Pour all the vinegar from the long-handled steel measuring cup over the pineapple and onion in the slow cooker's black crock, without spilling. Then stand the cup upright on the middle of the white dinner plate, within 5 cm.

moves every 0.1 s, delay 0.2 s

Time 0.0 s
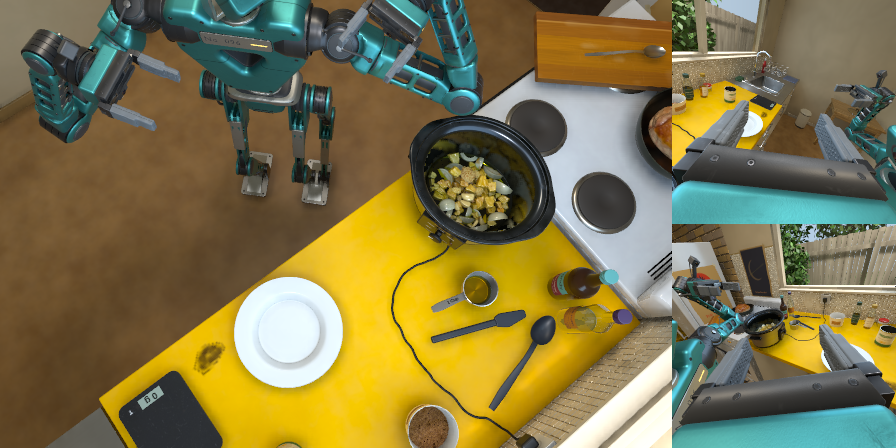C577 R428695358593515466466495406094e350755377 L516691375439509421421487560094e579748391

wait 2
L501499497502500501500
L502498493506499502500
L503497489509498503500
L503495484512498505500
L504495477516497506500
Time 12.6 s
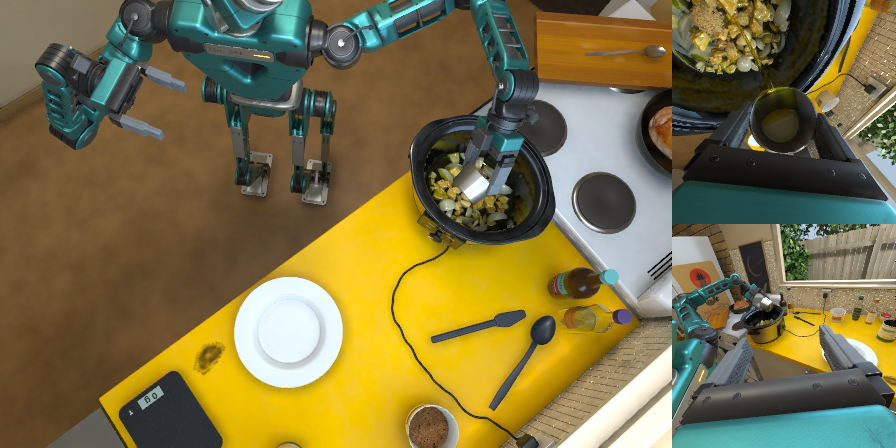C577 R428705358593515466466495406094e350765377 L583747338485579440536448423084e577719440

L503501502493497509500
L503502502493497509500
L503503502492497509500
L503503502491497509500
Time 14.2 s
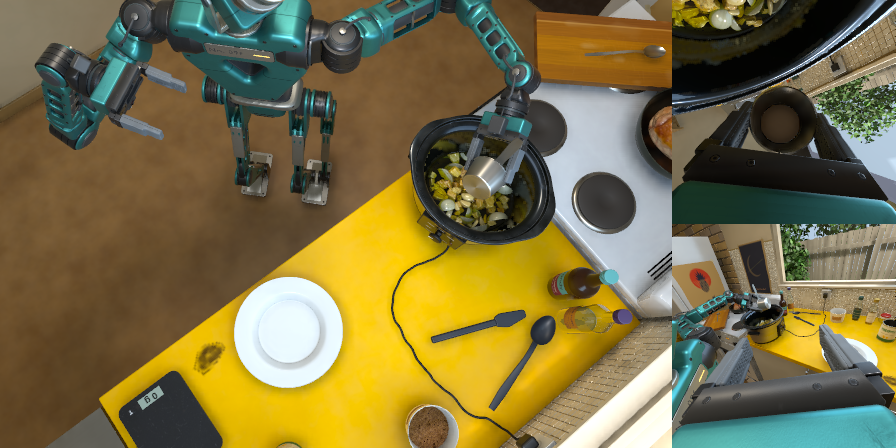C577 R428705358593515466466495406094e350765377 L588748340470538413569445452083e574740454

L499499499499502498500
L498498499497504496500
L496496498494507492500
L493495496492511489500
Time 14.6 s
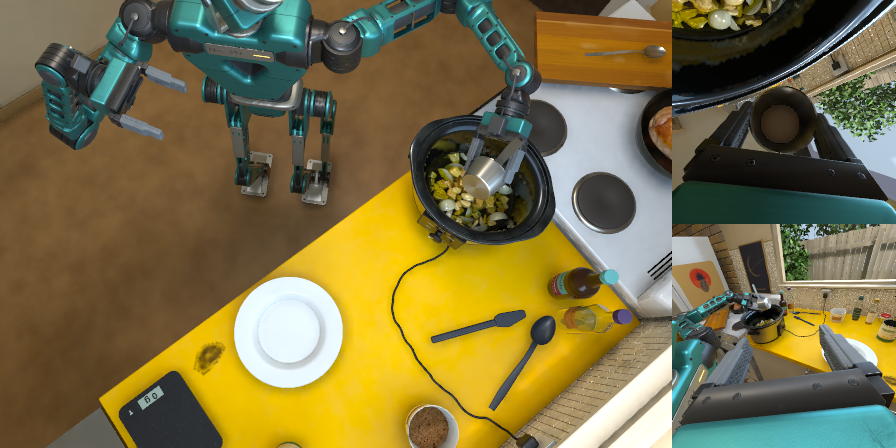C577 R428705358593515466466495406094e350765377 L587747340469538413566442451083e574741453

L490496494491514486500
L488497493490516483500
L487497492489516483500
L486497491489516483500
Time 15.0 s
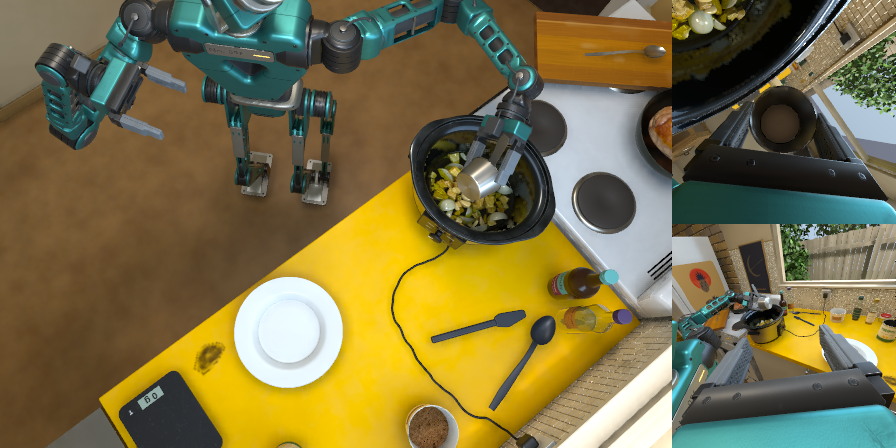C577 R428705358593515466466495406094e350765377 L583746338458533415541424450083e576746449

L485498490489516483500e507510481
L482499489489516483500e507508480
L480498487489516483500e507504480
L478499485490515483500e507501479
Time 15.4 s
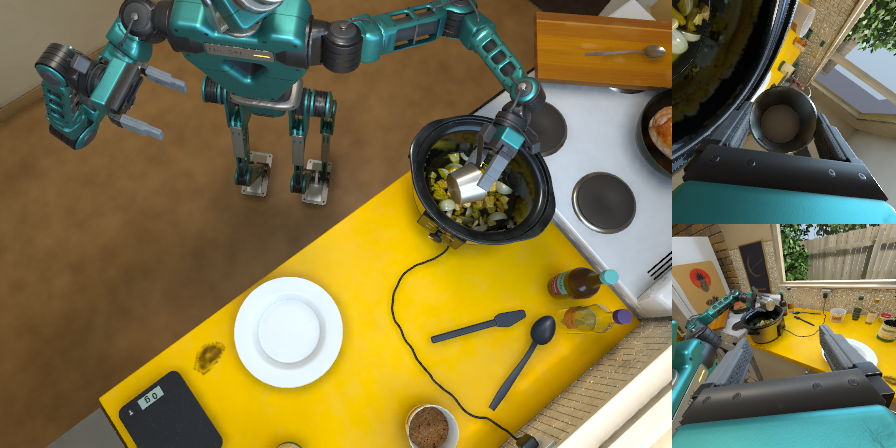C577 R428705358593515466466495406094e350765377 L576745333446532422507409458083e579750441

L474500482490516483500
L472500480489516483500
L470500478489516483500
L467500476489516483500
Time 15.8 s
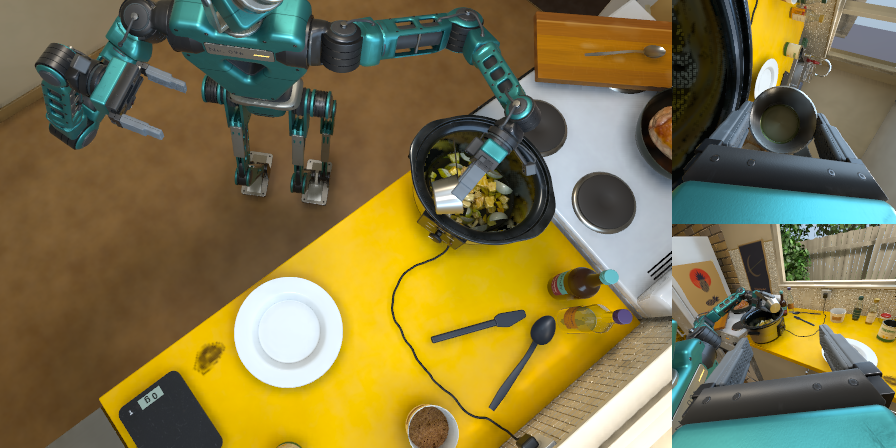C577 R428705358593515466466495406094e350765377 L565745326437535431474406476083e582750431

L464502473489516483500
L463502472489515484500
L462503472490515484500
L462504471490516483500
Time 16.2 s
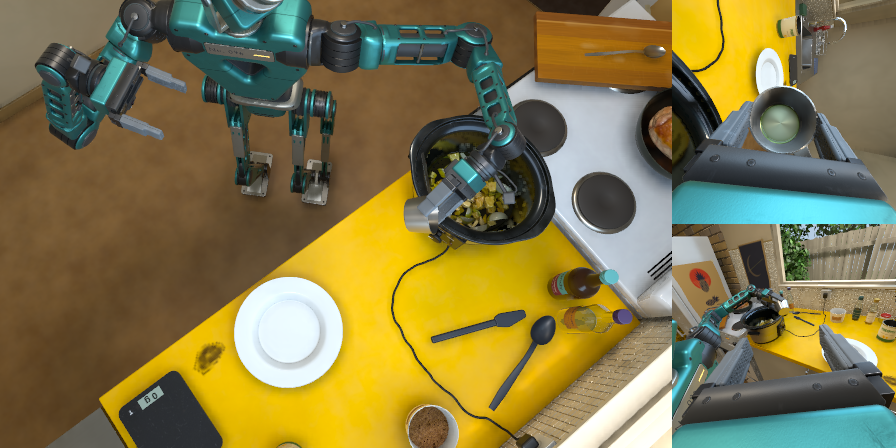C577 R428705358593515466466495406094e350765377 L549745314431541441448415502083e584745417

L462505470489515483500
L462506470489515484500
L462506471490515484500
L462507471490515484500
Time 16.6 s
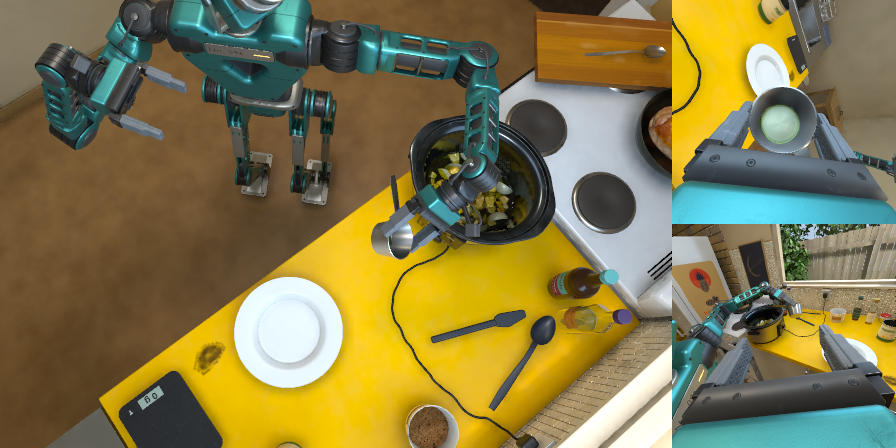C577 R428705358593515466466495406094e350765377 L532747301429550451432433530083e583738399

L462508470489516484500
L463509470489516483500e480483458
L463510470489515483500
L464510471489515484500
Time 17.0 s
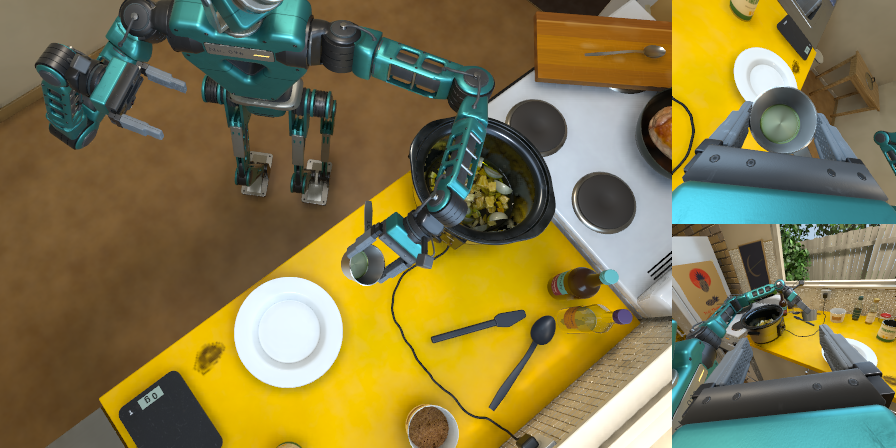C577 R428705358593515466466495406094e350765377 L515752288432561459429458556083e575731379

L465514471490515484500
L465515471490514484500
L464518470490513485500
L463522470492511488500
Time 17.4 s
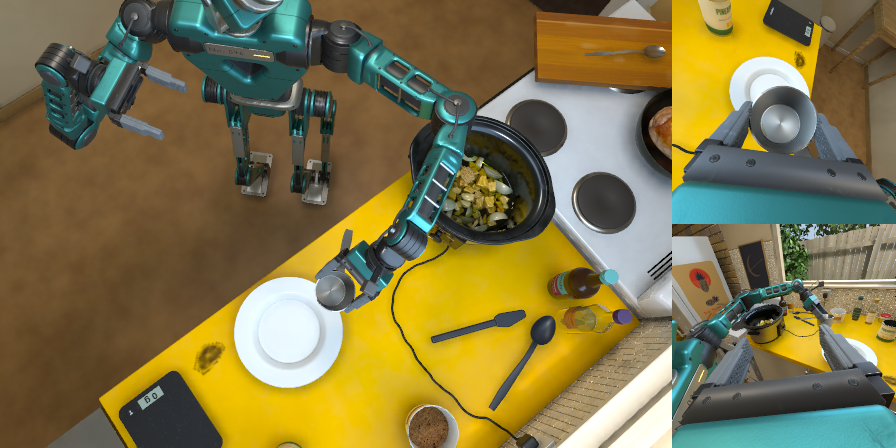C577 R428705358593515466466495406094e350765377 L499757275440571463437486577083e562727362

L463527470495506493500
L463533471
L468540474
L474545479
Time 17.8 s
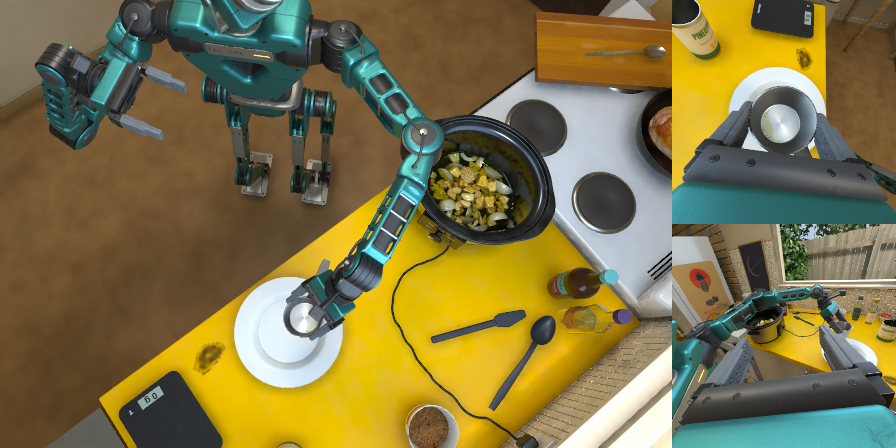C577 R428705358593515466466495406094e350765377 L482769262444575464446500584083e544729348

L484543486
L492537492
L497530496
L499524498
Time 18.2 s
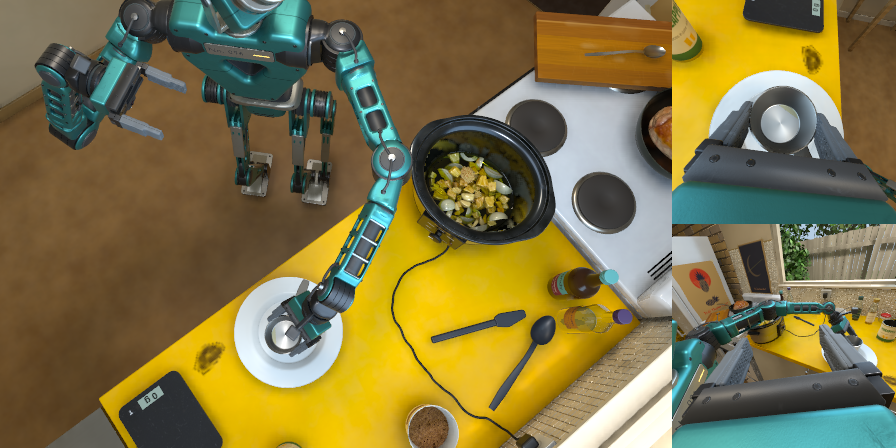C577 R428705358593515466466495406094e350765377 L473786256444575464446500584083e534737343

L500517500
L500512500500500500500
L500508500
L500505500
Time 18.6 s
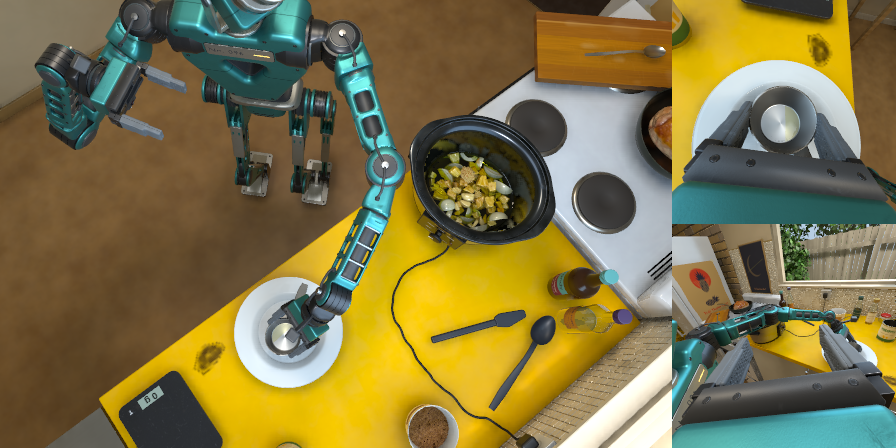C577 R428705358593515466466495406094e350765377 L473796255444575464445500584083e531744342

hold
hold
L500501500500500500510
hold
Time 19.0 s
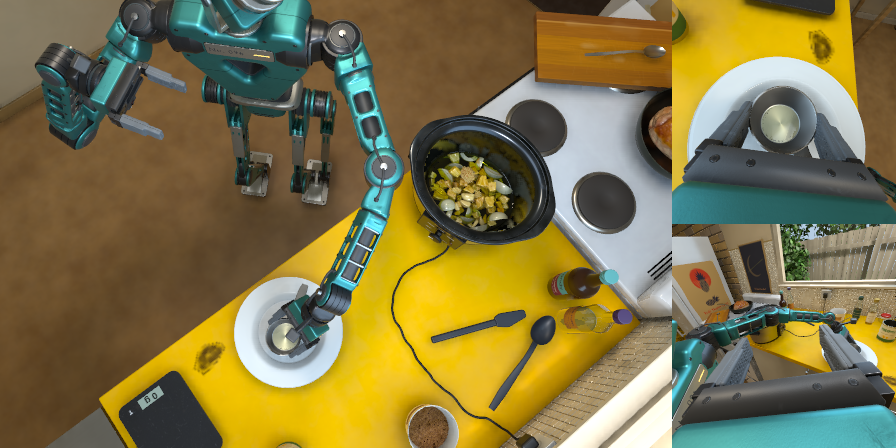C577 R428705358593515466466495406094e350765377 L472797255444574464445500584083e531745342

hold
hold
L501499500
L503495502e504493500
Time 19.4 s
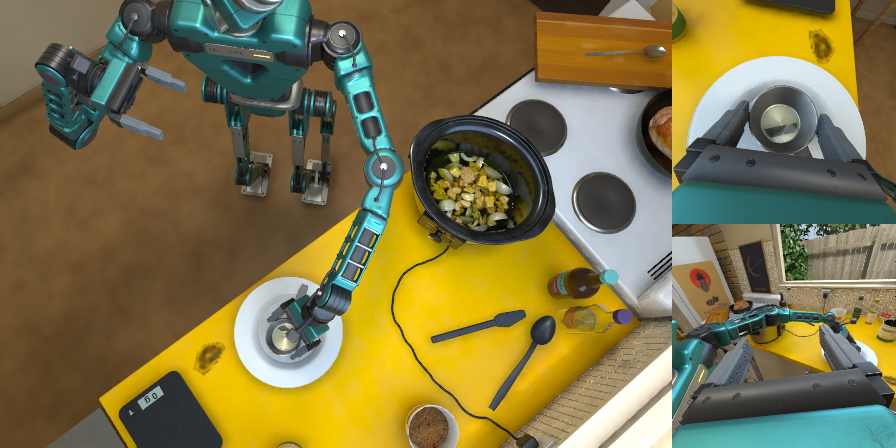C577 R428705358593515466466495406094e350765377 L473798255444575464445500584093e531745342

L506488504
L511475507
L516465511
L518458512
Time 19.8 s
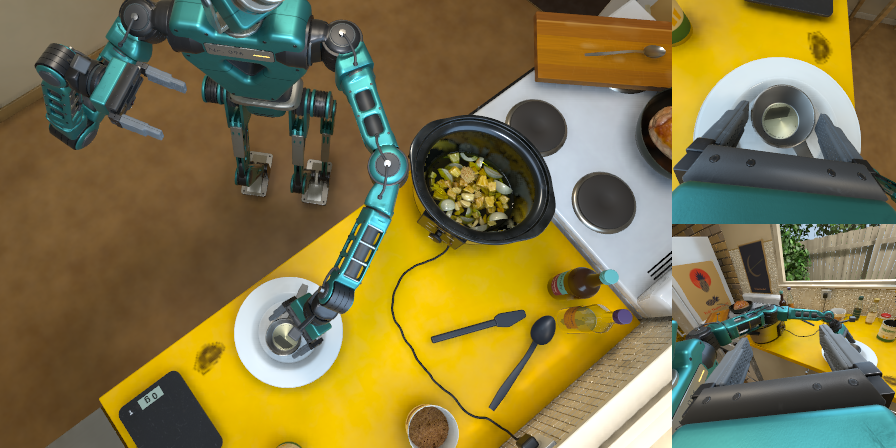C577 R428705358593515466466495406094e350765377 L474794256444575464445500584093e533742343

L518455512
L517457511
L515461510
L510471507
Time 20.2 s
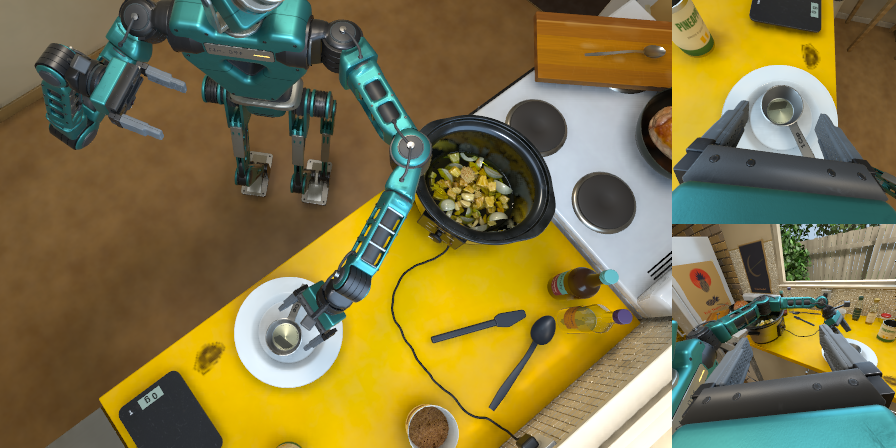C577 R428705358593515466466495406094e350765377 L483773262444574463445500584093e545731349

L505483504
L502493502
hold
hold
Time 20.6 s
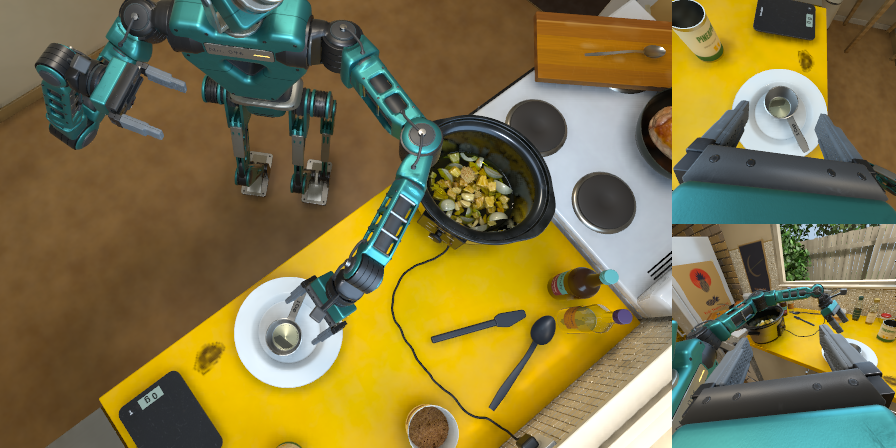C577 R428705358593515466466495406094e350765377 L486764264444575464445500584093e548727351

hold
hold
L500500500
hold
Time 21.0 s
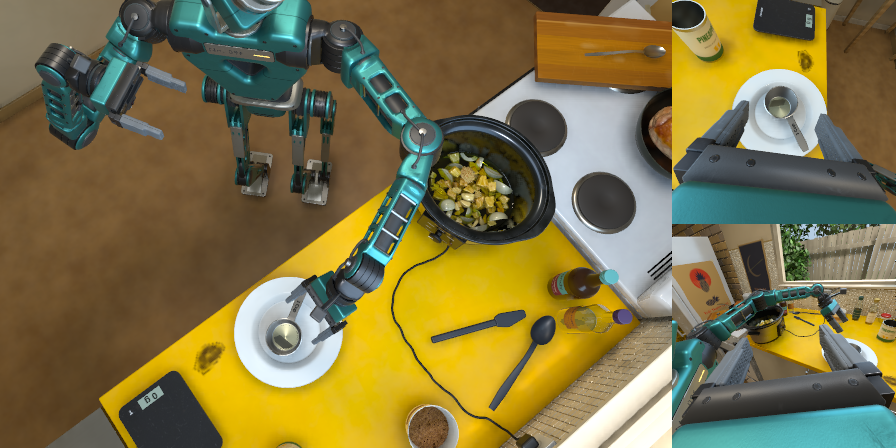C577 R428705358593515466466495406094e350765377 L486764264444575464445500584093e548727351

hold
hold
hold
hold
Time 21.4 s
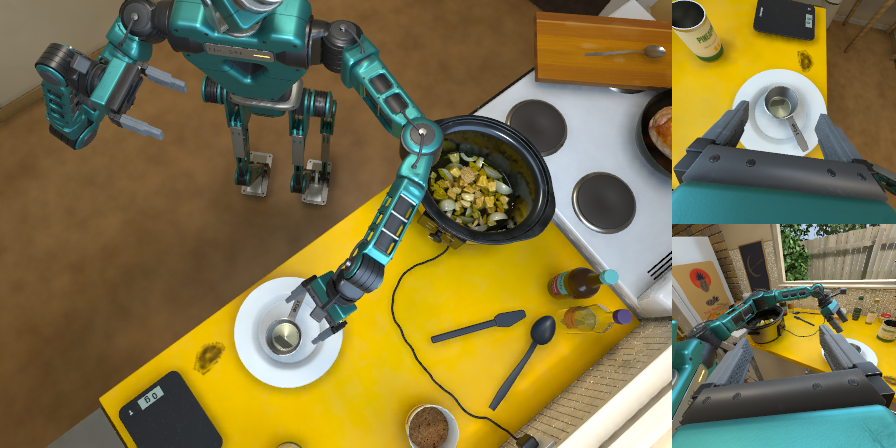C577 R428705358593515466466495406094e350765377 L486764264444575464445500584093e548727351

hold
hold
hold
hold
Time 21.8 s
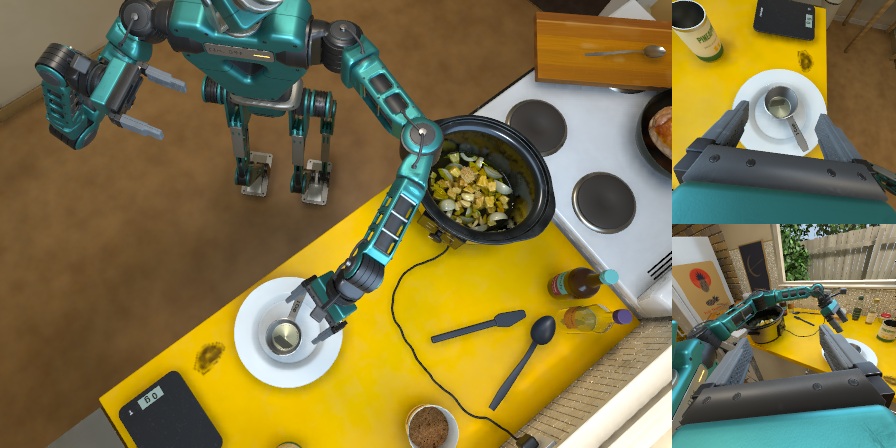C577 R428705358593515466466495406094e350765377 L486764264444575464445500584093e548727351

hold
hold
hold
hold
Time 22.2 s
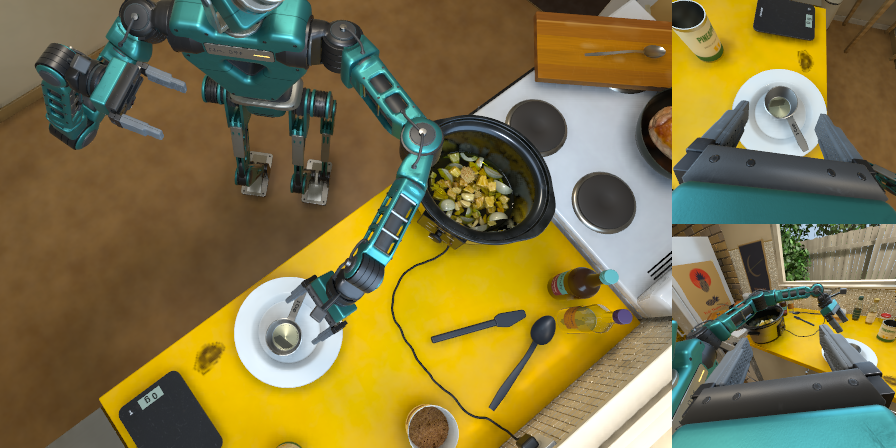C577 R428705358593515466466495406094e350765377 L486764264444575464445500584093e548727351

done
